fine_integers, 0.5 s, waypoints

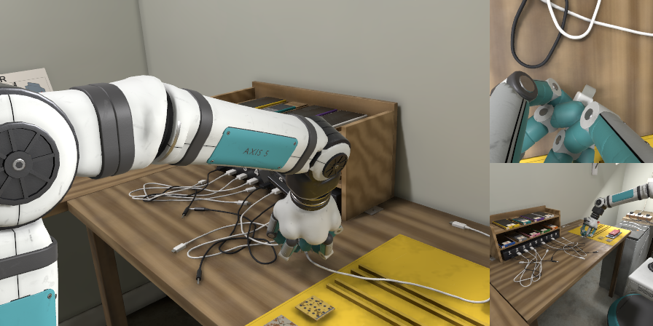R 523 216 25, 17 42 -89, 71 -68 -18, 13, tips 0 -10 132, -21 7 91, 10 17 133, 13 1 116, 11 -10 115. Base. Camera 103 -381 459, 45 83 -34, 86 -50 -7
52261,21592,2534,-25637,-10430,-4615,1295,0,-1033,13236,-2092,679,9079,986,1713,13271,1330,101,11609,1081,-1001,11502,0,0,0

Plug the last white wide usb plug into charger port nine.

53856,25895,2239,-27811,-4803,-5677,0,0,-492,12762,-1991,646,9276,697,941,12782,1262,-467,11084,1322,-486,11010,-2,10,0
